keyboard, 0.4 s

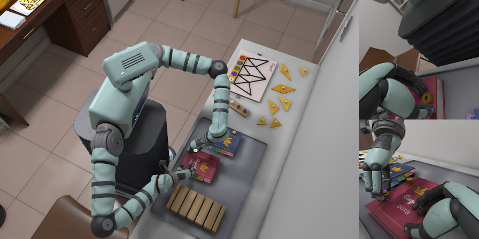R 6 1390 542, 8 71 70, 99 -1 -11, 22, tips 13 22 104, 20 57 105, 5 57 105. L 55 1387 626, 0 100 1, 98 -1 22, 23, tips 13 -21 105, 20 -57 105, 6 -57 106. Base. Camera 1438, -1 87 50, 100 2 0

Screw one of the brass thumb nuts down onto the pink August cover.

L> d1 q41
